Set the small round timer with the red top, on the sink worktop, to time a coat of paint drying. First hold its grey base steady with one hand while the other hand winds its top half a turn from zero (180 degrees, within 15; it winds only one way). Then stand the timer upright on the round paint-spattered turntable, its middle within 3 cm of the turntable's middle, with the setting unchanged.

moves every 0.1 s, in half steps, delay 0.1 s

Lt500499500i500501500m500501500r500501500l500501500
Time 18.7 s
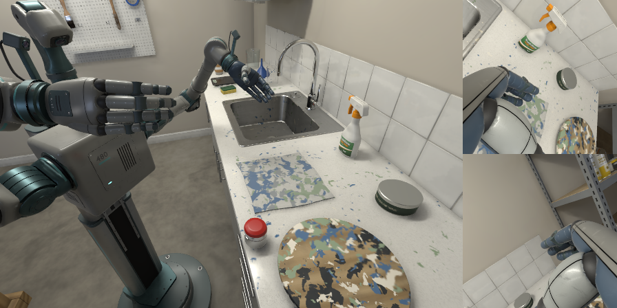C536 R468534341573530562568478430093t515490622i521603619m504605623r487605619l472601598e352570288 L521569436528524407427442463093t515510622i521397619m504395623r487394619l472398598e444607512

L501502492504506502500t500495500i500504501m500505500r500505500l500503502
L499504477512516505500
L498510457523528509500t500495500m500505500r500505500
L497514434534540513500t500495500m500505500r500505500l500502501
L497518419541548512500t500495500m500505500r500505500l500503502
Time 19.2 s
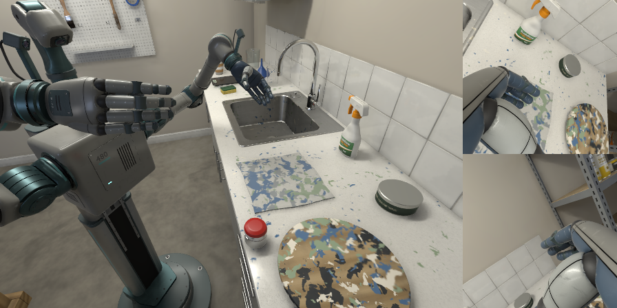C536 R468534341573530561568478430093t515490622i521603619m504605623r487605619l472601598e352570288 L521571430512536408425443468089t515504622i521400620m504401623r488400620l472401600e449602511

L497520412543550508500t500499500i500497499m500501500r500503500
L494522409544550505500t500488501i500504501m500503500l500503501
L493522407543550501500t500499500i500501501m500501500
L491524406541550497500
L490524404542550494500t500499500i500506502m500501500
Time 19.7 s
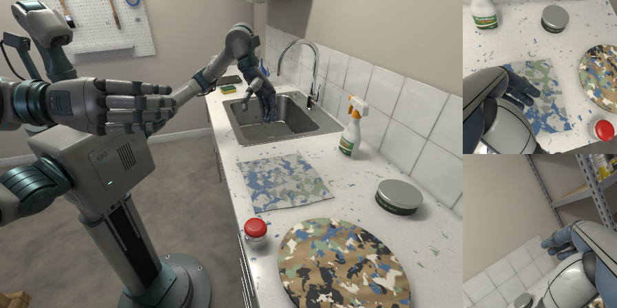C536 R468534341573530561568478430093t515490622i521603619m504605623r487605619l472601598e352569288 L518578406470570435416448483078t515497623i521402621m504405623r488404620l472406602e468580498

L489528402544550490500t501483499i500514502m500505500
L489530402542550485500t500502500i500503501m500499500l500497499
L487532404540550482500m500499500l501501501
L486534408537548479500
L484534412535548476500l500501501
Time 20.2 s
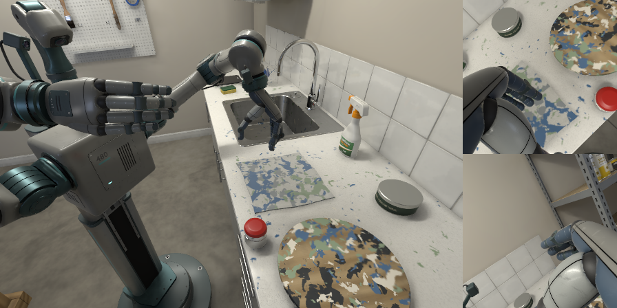C536 R468534341573530561568478430093t515490622i521603619m504605623r487605619l472601598e352569288 L515587381460591486408461507077t515498622i521406622m504405623r488404620l472405602e480562471

L485536413535550473500e507474403
L485538419531550472500
L484540425528550468500
L485540435526550465500
L483542442523550462500
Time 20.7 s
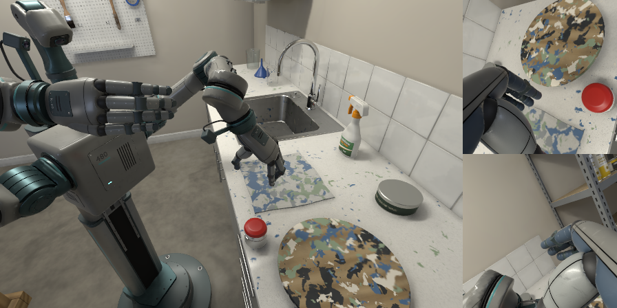C536 R468534341573530561568478430093t515490622i521603619m504605623r487605619l472601598e352569288 L512598361489595529411477540080t515500622i521405622m504405623r488404620l472405602e481555445

L483546449519550461500
L487546459516548460500
L487544469513546463500
L491540479507542465500
L493536488505532475500
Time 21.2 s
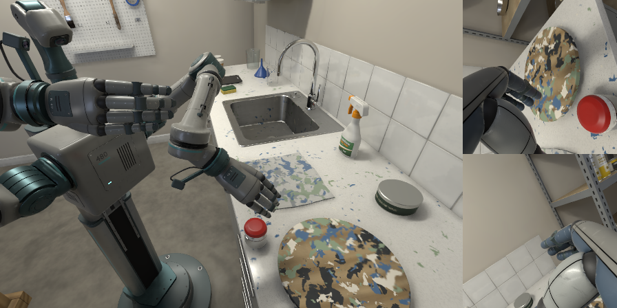C536 R468534341573530562568478430093t515490622i521603619m504605623r487605619l472601598e352569288 L510609349539583539433496574080t515500622i521405622m504405623r488404620l472405602e480554435

L498532494503516487500e508514501
L499524496
hold
L500502500
hold
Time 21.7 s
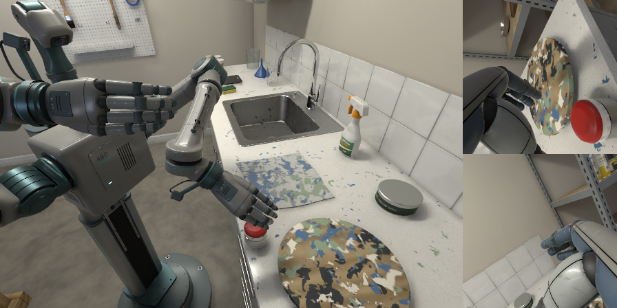C536 R468534341573530562568478430093t515490622i521603619m504605623r487605619l472601598e352570288 L510615347550579536442500581080t515500622i521405622m504405623r488404620l472405602e481556435

hold
L500506500
L500516500
L501530502
L500540503
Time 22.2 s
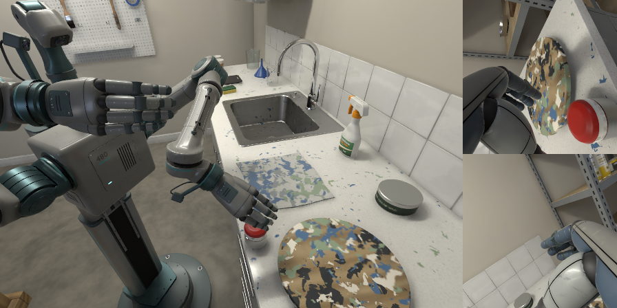C536 R468534341573530562568478430093t515490622i521603619m504605623r487605619l472601598e352570288 L510617347550579536442500581080t515500622i521405622m504405623r488404620l472405602e482556435

L498548501
L500552500
L500546500
L501536502t500499500i500501500m500501500r500501500l500501500
L501528502t500489500i500512501m500512500r500511500l500510504
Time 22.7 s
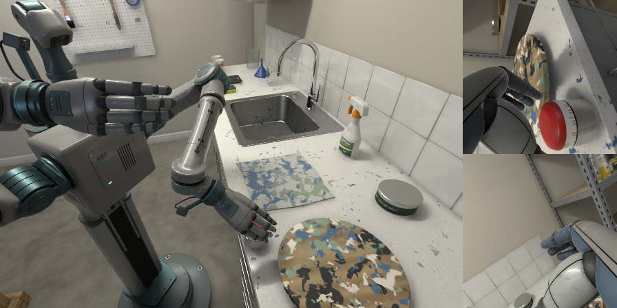C536 R468534341573530562568478430093t515490622i521603619m504605623r487605619l472601598e352570288 L510630348550579536442500581080t515500622i521405622m504405623r488404620l472405602e484560432

L500518500i500511501l500508503e507514499
L499510498t500489500i500514501m500512500r500511500l500506502
L500504500t500493500m500511500r500511500l500510502
Lt500499500i500502500m500500499r500508500l500508502
Lt501487499i499509500m500503499
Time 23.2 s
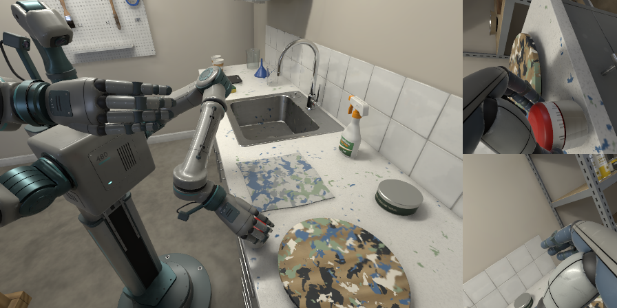C536 R468534341573530562568478430093t515490622i521603619m504605623r487605619l472601598e352569288 L510633348550579536442500581057t515491623i521419623m504418623r488420620l472418606e485563432

Lt503470494i499517498m500507498
Lt504461489i499524497m500512498
Rt500501500i500499500m500499500r500499500l500499500
R506508492501498502500t500505500i500496501m500495500r500495500l500497502 L502488499t504460487i499529495m501518497r500505500l500505501
R515522480502496506500 L502470499
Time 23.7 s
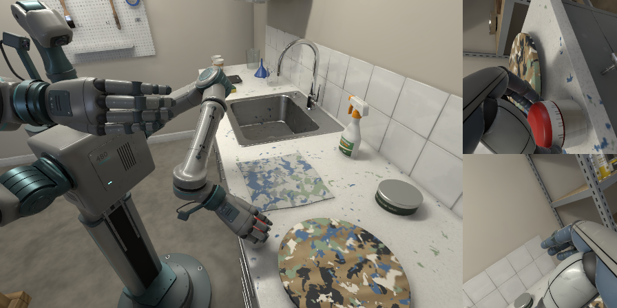C536 R468534341573530562568478430093t515491622i521603619m504605623r487605620l472601599e352570288 L510633348550579536442500581055t515487622i521418623m503417623r488423620l472422607e485563432

R527542464505492512500t500505500m500495500r500496500 L500444497495498504500
R539560450506488516500t500503500m500497500r500497500l500498501 L500418497492492509500t502460486
R545570442507486518500 L502412496487484522500
R548574439508486519500i500503499 L505418493479474534500
R549574443505486519500t500509501i500499501m500497500 L508426494474468540500e506506516
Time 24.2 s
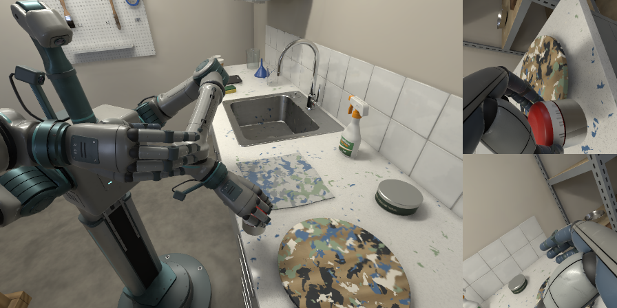C536 R477549329562535570577491437087t515497622i521600620m504599623r488598620l472597601e354574286 L510615347537587533435499576054t516487623i521418623m504418623r488428620l472426608e483558436

R553578445505486519500t500501500i500499501m500499500 L506428492473468543500
R551576449507486520500t500499500 L506436492473468543500t501462487i500529495m501517496
R550578453507486520500i500498501m500501500 L505442488472466542500t500464488i500528495
R552584462508484522500 L504448486472466542500t500465489i500527496m501516497
R555588472508482525500 L504456486472468542500t501466489i499526496
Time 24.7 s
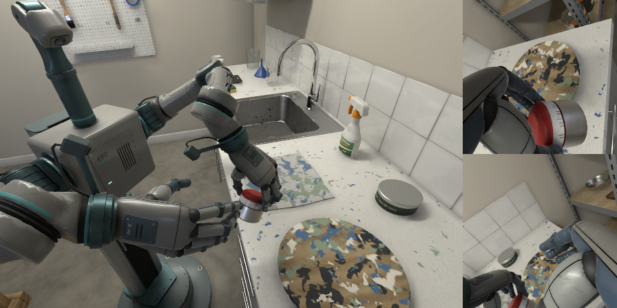C536 R491570316544541580585511448085t515498622i521598621m504598623r488598620l472597601e364575284 L510598344491599512417486554054t515487623i522418623m504417623r488428620l472426608e484559438

R553580492509482526500 L507470489474470540500t502468491i499525497
R547570516509482526500 L507480489475472536500t502469491i499524497m500516497
R533552527505486519500 L504488492482478528500t502470491m500515497
R519530529502494509500 L502494496488484520500
R507512520 L499498498492490512500t502468491m500516497
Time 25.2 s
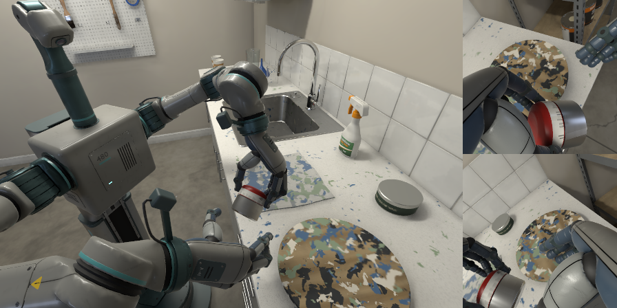C536 R502589318521542588587533463085t515498622i521598621m504598623r488598620l472597601e382575284 L510592340461591486413468537055t514487623i522418623m504417624r488428620l472426608e486564439

Lt503467490i498526496
R498500501500500500500
hold
Ri500499500m500499500l500502499
R499502506t500503500i500498500r500498500l500498501 L500498500
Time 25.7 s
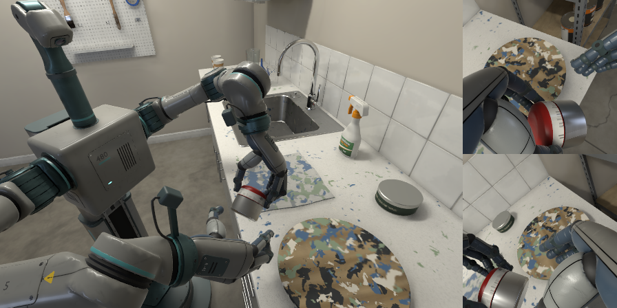C536 R502590320521541588587533464085t515498622i521598621m504598623r488598620l472597601e383575284 L510592340458589482413466535055t515487623i521418623m504417624r488428620l472426608e487565439

R498508517t500512500i500494501m500496500
R500516531t500508500i500496501
R503522544t500498499i500501500m500499500
R505524550m500501500
R506520542t500496500i500499501m500499500l500501499
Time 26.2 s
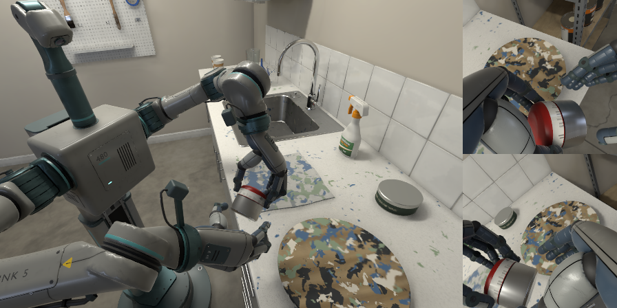C536 R503593328521541588587533464076t515503622i521594622m504595623r488596620l472595602e383575284 L510592339458589482413466535055t515487623i521418623m504417624r488428620l472426608e487565439

R504514530t500510500i500486501m500488500r500489500l501493503
R504510520i500489502l501494502
R503506513t500510500i500491501m500488500r500490500l500496502
Rt500507500i500495500m500495500r500490500l500491503
Rt500500501i500502500m500500499r500494500
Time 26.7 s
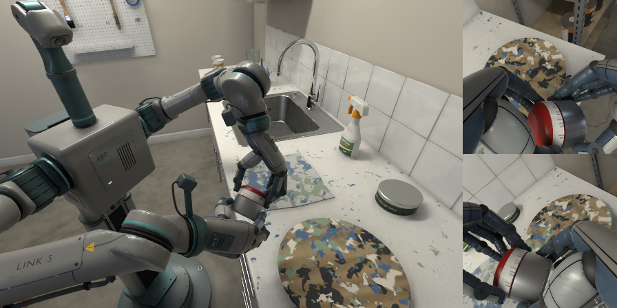C536 R504596334521541588587533463059t515510622i521584623m504584623r488585620l472590604e385575285 L510592340458589482413466535054t515487623i521418623m504417623r488428620l472426608e487565439

Rt501512499i500494500m500496499
Rt502528495i499485500m500491499
Rt503538489i499478499m500486498
hold
Rt504538487i499474496m501482496r500496500l500496501
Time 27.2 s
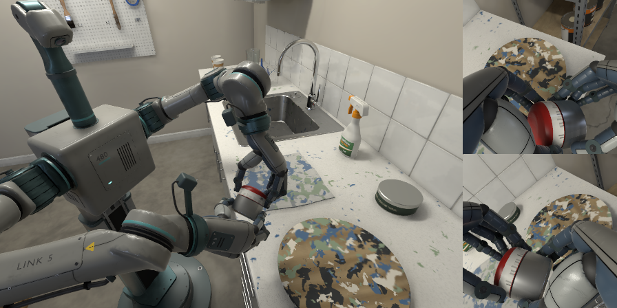C536 R504596334521541588587533464055t515514622i521584623m504584623r488580620l472582606e385575285 L510592340458589482413466535054t515487623i521418623m504417624r488428620l472426608e487565439

hold
L497498500495504494500
Ri500475497m500483497 L496498501490512485500
L495498504480522473500
L494498505469530460500
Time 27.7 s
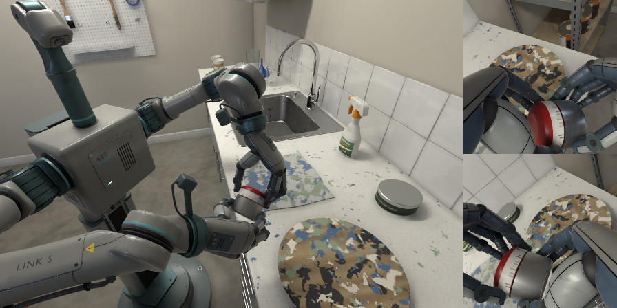C536 R504596334521541588587533464055t515513622i521583623m504583623r488576620l472578607e385575285 L510592339464591480413475543054t515487623i521418623m504417624r488428620l472426608e487566442

Rt503536488i499476497 L491498508465534451500e513548575
Rt503534489i499477498 L491500508463536450500
Rt503532490i499478498m500484497 L492502506462536451500
Rt503530491i499479498 L492502506463536453500
Rt503528492i499480498m501485497 L494502508465536451500
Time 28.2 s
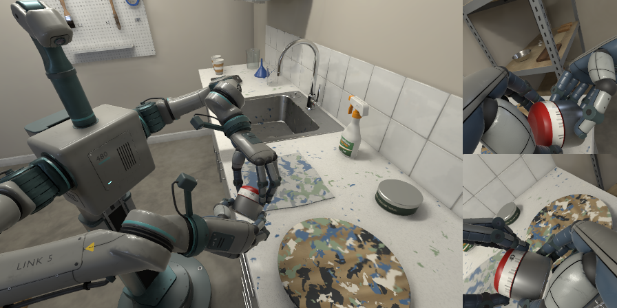C536 R504596334521541588587533464055t515514622i522584623m504584623r488576620l472578607e385575285 L509592340497590456434531568054t514487623i521418623m504417624r488428620l472426608e490578461

L495502507463538450500
Rt502527493i499481499 L495504507463538453500
Rt502526493m500485498 L497506505463536453500
Ri499482499m500486498 L498506504468532459500
Rt502527493i499481499 L496504501476524471500e490474516
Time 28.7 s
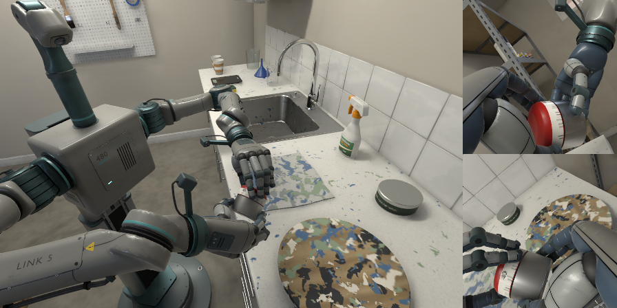C536 R504596334521542588587533464055t515514622i521583623m504584623r488576620l472578607e385575285 L508593341515568428483573566054t514487623i521418623m504417624r488428620l472426608e486591475

Rt503531491i499479498m500484497 L500500500481516477500
Rt503533490i499478498 L501500502482516479500e491442502
Rt503535489i499477498m500483497 L503500503481518477500t504468491i499524497
Rm501483497 L505502503476524468500
L505504503468532456500
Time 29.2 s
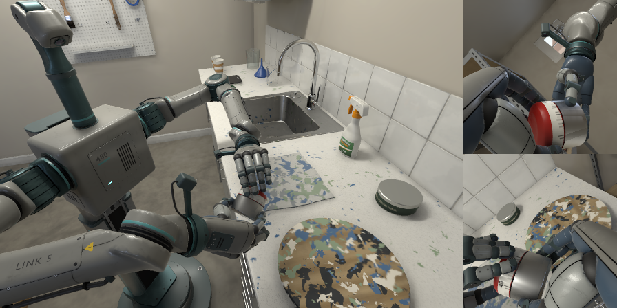C536 R504596334522542588587533463055t516514622i521583623m504584623r488576620l472578607e385575285 L508593342515550415514584552055t515488623i521419623m504418624r488428620l472426608e484581477

L505506503463536450500
L506506501462536451500
L506506501463538450500
L507504499465538451500
L507504496463538450500t501465489i499524496
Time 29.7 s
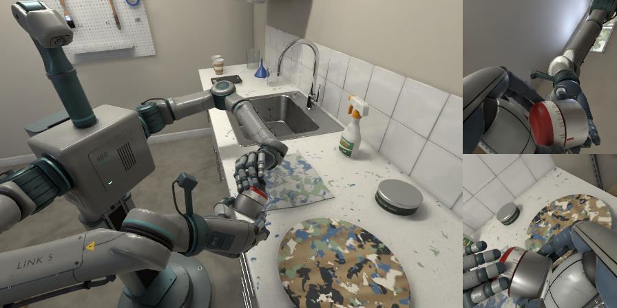C536 R504596334521542588587533463055t517514622i521584623m504583623r488576620l472578607e385575285 L509594342499516401565575512055t517488623i521419623m504418624r488428620l472426608e489586467

Rt499534489 L507504496463536450500
L507502496466534456500t500464488i499526496
L507500496471530462500
L506500495478520471500t500465489i499525496
Rt498533490i500477498m501484497 L505498496485514482500
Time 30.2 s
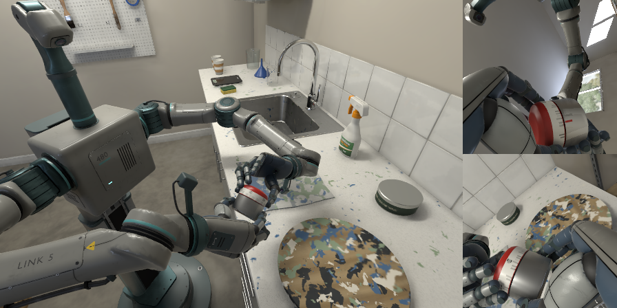C536 R504596334522542588587533463055t517514622i521584623m504583623r488576620l472578607e385575285 L509595342470494405587540470054t517487623i521418623m504418624r488428620l472426608e493593445

L502498499492508491500t499467490
Lt499468491i499524497
hold
hold
Rt499517497i499489500m500492499 Lt499469491m500514497
Rt501500500i499500500m499500500
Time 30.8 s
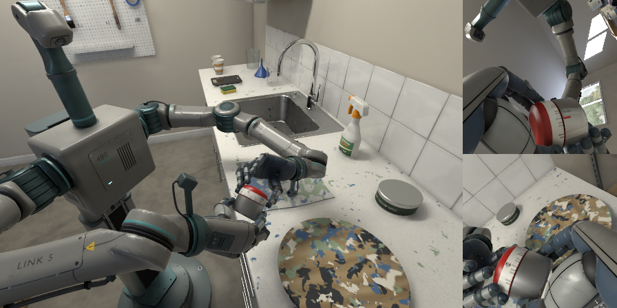C536 R504596334522541588587533463055t516514622i522584623m505584623r488576620l472578607e385575285 L510595342465492407588533464055t516487623i521418623m504418624r488428620l472426608e493595438

Rt500498500i500502500m500502500r500502500l500502500
Rt500496500i500504500m500504500r500505500l500504499 Lt500466489i499526496m500516496
Rt499490499i500508499m500508500r500514500l500511497
Rt498491499i500508499l500511497
Rt499496499i500503499m500501499
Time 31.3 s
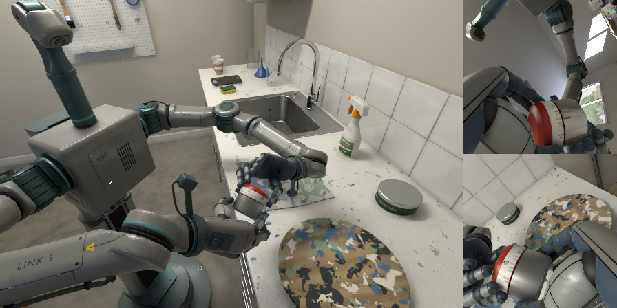C536 R504597334521541588587533463066t517508623i522589623m504589623r488582620l472583606e385575285 L510595342465492407587533464054t515487623i521418623m504418624r488428620l472426608e493595438

Rt499501500i500497501
hold
Rm500499500
R497494490t500489500i500510497m500511500r500509500l500508496
R491486471
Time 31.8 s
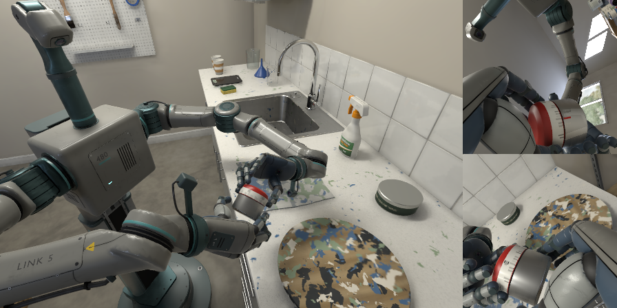C536 R504596334521541588587533464070t515505622i521590623m504590622r488590620l472590604e385575285 L510595342465492407587533464054t515487623i521418623m504418624r488428620l472426608e493595438

R484476453l500507497 L503496503503496500500
R477468438r500505499 L509490508508492501500t499467489
R472462432 L520488509520482499500
R469460432 L531488506534470497500e500444550
R469462438r500501500 L543492498541462497500
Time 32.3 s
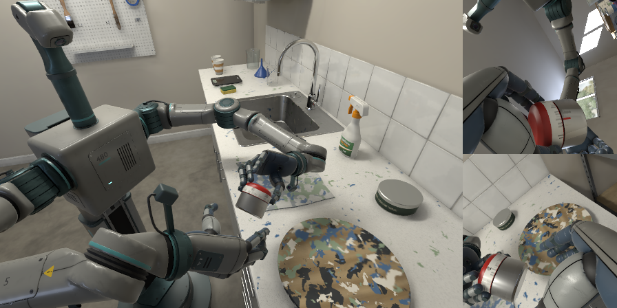C536 R499590321522541588587533463091t515494622i521600620m504601623r488601619l472599600e380576284 L512594343471499404590535473054t514487623i521418623m504417624r488428620l472426608e493591443

R469466445 L554496489543460495500
R476472455 L561506480544460497500
R484480469 L567512471544458497500t502467490
R490488482 L568520466546458496500
L569526464544458497500
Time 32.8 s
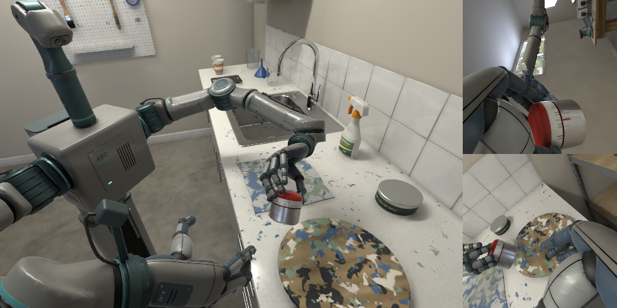C536 R493581307522542588587533463091t515494622i521600620m504601623r488602619l472599600e376576283 L528595339507538408591534521054t513487623i521418623m504417623r488428620l472426608e491577447

L568532459544458497500
L565540456546458496500
L559548458546458496500
L553554461544458497500
L544558468534466497500
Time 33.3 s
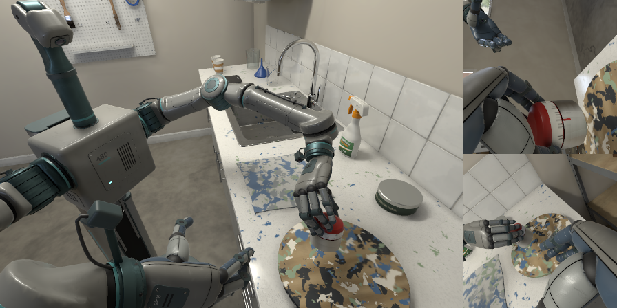C536 R492581306521542588587533463091t515494622i521600620m504601623r488602619l472599600e375576283 L547607330538571440575514564054t514487623i521418623m504417623r488428620l472426608e487569429

L532562476519480497500
L521560485507492496500t503468490
L512546493
L504526499
L500508500
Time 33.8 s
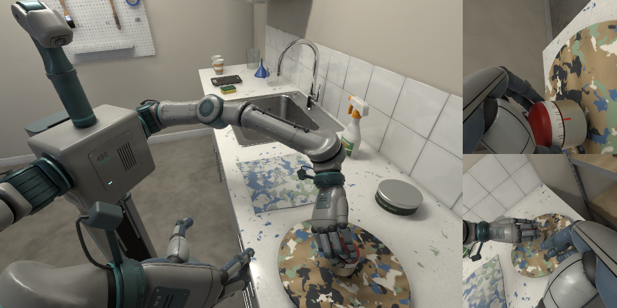C536 R492581306521542588587533463091t515494622i521600620m504601623r488602619l472599600e375576283 L555623325547579460564501577054t514487623i521418623m504417623r488428620l472426608e485579414

hold
hold
hold
L500502500
L500506500
L500508500
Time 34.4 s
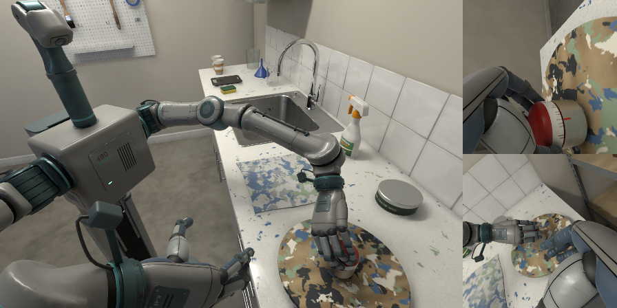C536 R492581306521542588587533463091t515494622i521600620m504601623r488602619l472599600e375576283 L556624325548578460564500577054t515487623i521418623m504417623r488428620l472426608e485580414

L500510500
L500510500
L500498500
hold
hold
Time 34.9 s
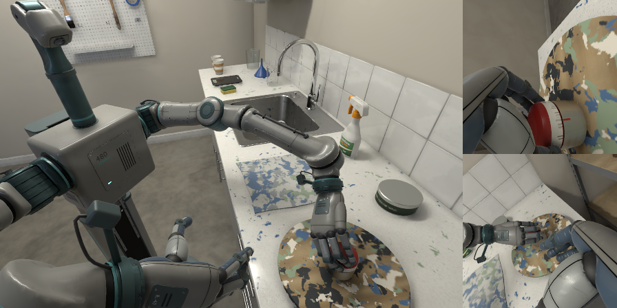C536 R492581306521542588587533463091t515494622i521600620m504601623r488602619l472599600e375576283 L555625325548578460564500577054t514487623i521418623m504417623r488428620l472426608e485580414

hold
hold
hold
L500500500t502471493i499522497m501514497
Lt501488498i500509500m500506499
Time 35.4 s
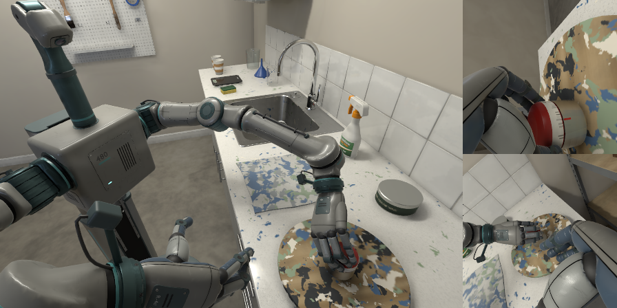C536 R492581306521542588587533463091t515494622i521600620m504601623r488602619l472599600e375576283 L556625325548578460564500577054t514487623i521418623m504417623r488428620l472426608e485580414

Lt500501500i500499500m500499500r500499500l500499500
Lt500503500i500497500m500497500r500497500l500497500
Lt500504499i500496500m500495500r500495500l500495499
Lt500511499i500490499m500490500r500484500l500487497
Lt500507499i500492499m500492500r500485500l500490498
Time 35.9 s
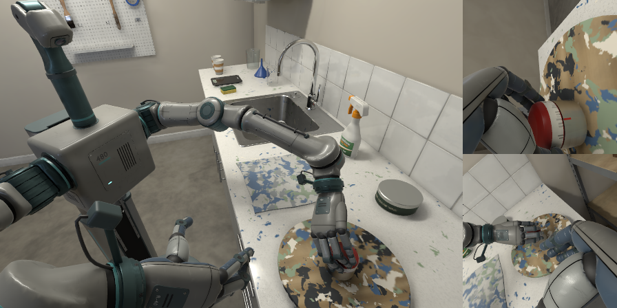C536 R492581306521542588587533463091t515494622i521600620m504601623r488602619l472599600e375576283 L555625325548578460564500577061t514491623i521415623m504414623r488425620l472424607e485580414

Lt500503500i500498500m500499500l500492498
Lt501503500i500497500m500498500r500491499l500492497
L498486501t501508500i500493498m500493499r500489500l499488495
L497466503r500490500
L492440509496510498500
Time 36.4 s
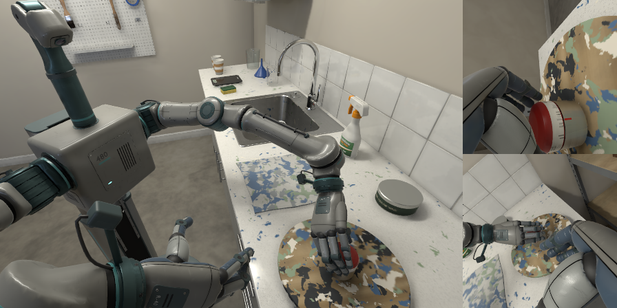C536 R492581306521542588587533463091t515494622i521600620m504601623r488602619l472599600e375576283 L555624325548578460564500577080t515500622i521406622m504406623r488405619l472408603e485580414

L484420516492522496500l500498499
L476414528488532492500
L467420538484540490500
L461434543484540493500
L458448543486536493500
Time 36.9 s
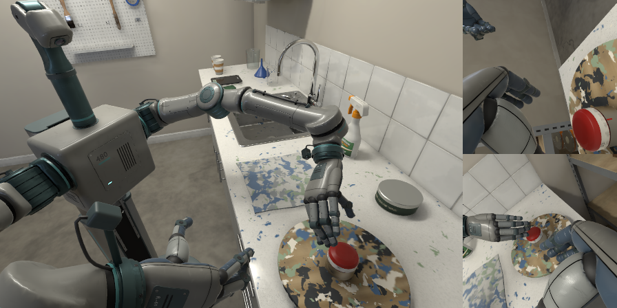C536 R492581306521542588587533463091t515494622i521600620m504601623r488602619l472599600e375576283 L550604330541572444579502561090t515505622i521401621m504400622r487399620l472402600e486571422

L464468535491526495500
L474480525493518498500
L485490513496510498500
hold
hold
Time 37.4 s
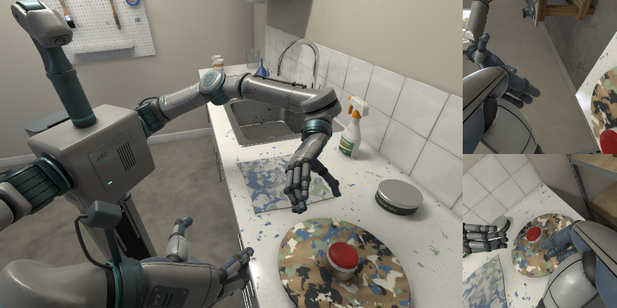C536 R492581306521542588587533463091t515494622i521600620m504601623r488602619l472599600e375576283 L542595338531564430590503543090t515505622i521401621m504400622r487399620l472402600e486566434

hold
hold
hold
hold
hold
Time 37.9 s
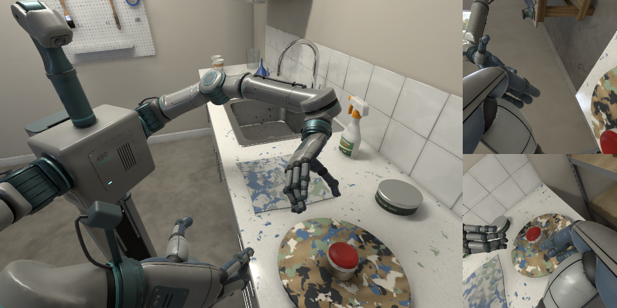C536 R492581306521542588587533463091t515494622i521600620m504601623r488602619l472599600e375576283 L542595338531564430591503542090t515505622i521401621m504400622r487399620l472402600e486566434

hold
hold
hold
hold
hold
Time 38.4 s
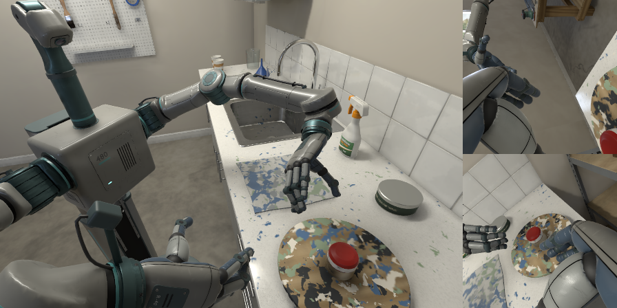C536 R492581306521542588587533463091t515494622i521600620m504601623r488602619l472599600e375576283 L542595338531565430591503542090t515505622i521401621m504400622r487399620l472402600e486566434

done
